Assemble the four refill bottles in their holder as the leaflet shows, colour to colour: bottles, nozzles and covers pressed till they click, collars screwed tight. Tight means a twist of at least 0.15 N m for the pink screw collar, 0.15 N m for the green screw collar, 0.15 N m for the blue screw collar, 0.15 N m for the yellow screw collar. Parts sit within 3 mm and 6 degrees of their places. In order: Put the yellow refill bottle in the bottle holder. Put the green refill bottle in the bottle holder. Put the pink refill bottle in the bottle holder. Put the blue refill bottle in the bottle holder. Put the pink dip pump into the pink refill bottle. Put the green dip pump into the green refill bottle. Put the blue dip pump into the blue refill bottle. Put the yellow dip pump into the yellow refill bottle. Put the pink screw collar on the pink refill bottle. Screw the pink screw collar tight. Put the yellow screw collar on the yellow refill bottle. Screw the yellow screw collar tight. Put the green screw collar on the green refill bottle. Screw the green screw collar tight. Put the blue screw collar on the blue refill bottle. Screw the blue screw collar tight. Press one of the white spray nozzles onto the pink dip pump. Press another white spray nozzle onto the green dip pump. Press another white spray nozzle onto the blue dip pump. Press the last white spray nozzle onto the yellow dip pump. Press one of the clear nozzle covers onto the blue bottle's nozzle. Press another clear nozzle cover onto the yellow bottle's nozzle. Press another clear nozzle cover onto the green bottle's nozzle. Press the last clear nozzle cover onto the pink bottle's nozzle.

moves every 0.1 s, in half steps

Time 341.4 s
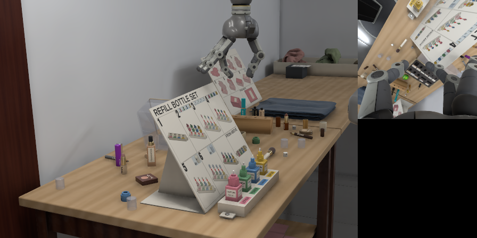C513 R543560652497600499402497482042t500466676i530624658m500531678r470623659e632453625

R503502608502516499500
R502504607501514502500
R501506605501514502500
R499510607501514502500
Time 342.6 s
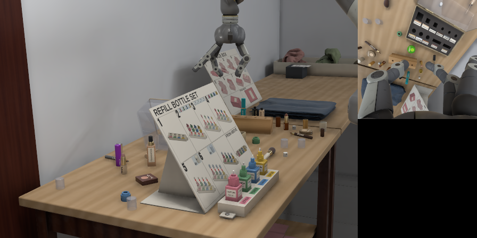C513 R542571725497600500401497514042t500466676i530624658m500531678r470623659e599471647

R493538599501512502500
R492544594501512502500
R491548593501512502500
R491554590503512503500
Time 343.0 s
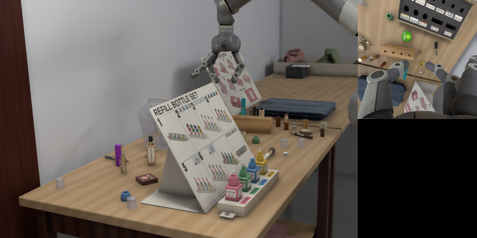C513 R540582747497600500403497523042t500466676i530624658m500532678r470623659e590484663

R493560586503512503500
R492566579501510502500
R491574574501510502500e483582561
R492584566503510503500e485582554
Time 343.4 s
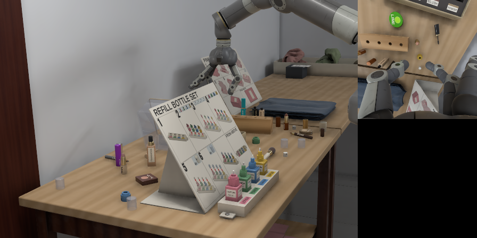C513 R539597765497600500405497531042t500466676i530624658m500532678r470623659e586502678

R493588555503510503500
R495586538503508503500
R495582525501506502500
R496568514501504502500
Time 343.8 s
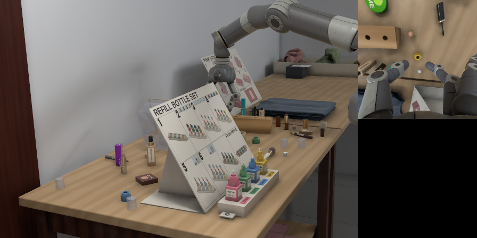C513 R538616773497600500407497537042t500466676i530624658m500532678r470623659e585519688

R497552505501504502500
R497528500
R499508498503500500500
hold
